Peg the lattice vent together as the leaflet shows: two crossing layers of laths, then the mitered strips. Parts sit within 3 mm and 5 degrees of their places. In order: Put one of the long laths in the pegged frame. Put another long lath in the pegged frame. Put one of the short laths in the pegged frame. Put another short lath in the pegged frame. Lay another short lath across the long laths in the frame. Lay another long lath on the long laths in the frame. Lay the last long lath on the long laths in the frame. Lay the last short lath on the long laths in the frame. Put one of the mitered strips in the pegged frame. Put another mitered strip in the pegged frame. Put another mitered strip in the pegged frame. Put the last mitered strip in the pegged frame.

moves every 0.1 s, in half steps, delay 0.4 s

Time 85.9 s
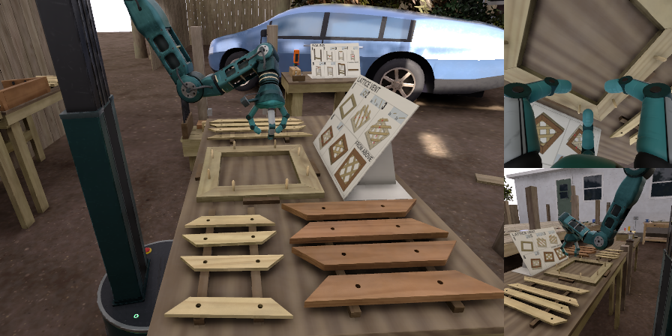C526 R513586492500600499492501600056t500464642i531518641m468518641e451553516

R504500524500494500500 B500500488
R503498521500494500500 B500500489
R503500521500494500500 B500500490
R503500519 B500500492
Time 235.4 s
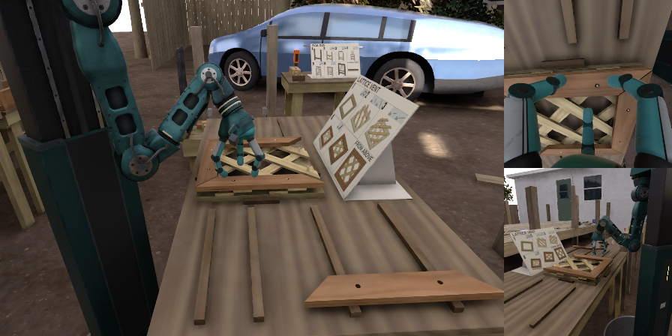C526 R493591439502600502418501557074t500453652i538522652m462522652e431576424

R591498392497544500500
R587500388499540499500
R584502385499538499500
R580506384499534499500
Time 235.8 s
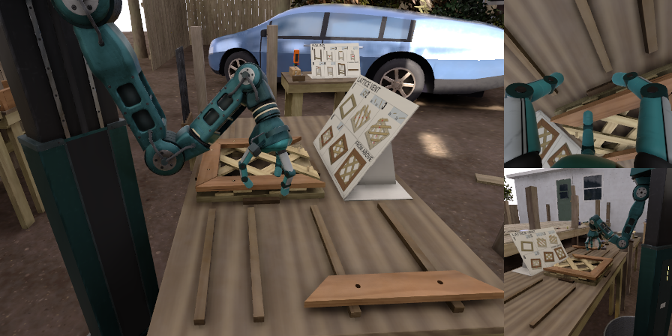C526 R513590418501600501445500583086t500449653i544526652m456526653e448572424

R577508384497530500500
R574512381499526499500
R571514381499524499500
R564518388499520499500
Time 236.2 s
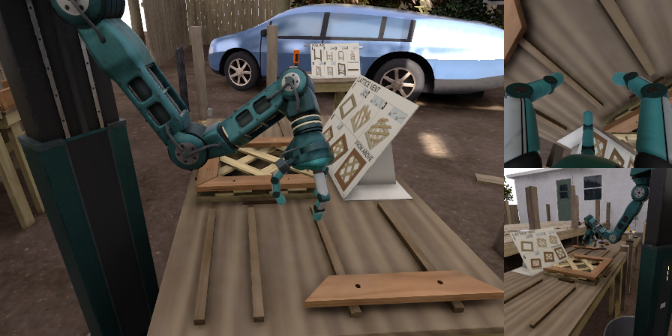C526 R531590395501600500471500596086t500449653i545526652m456526653e466565417

R555518402499516499500
R538518433499512499500
R522514462
R509510486499502499500
